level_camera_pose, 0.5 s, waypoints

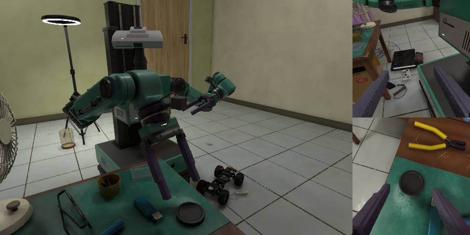R 8 254 355, 37 85 -38, -72 0 -69, 75. L 54 230 860, -83 37 -41, -42 5 91, 80. Camera 318, 0 29 96, 100 1 0
R502564339537585462428500431075 L514558465417537459458505591080

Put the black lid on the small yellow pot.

R506572334537585461428500431075 L513558465417537459458505590070
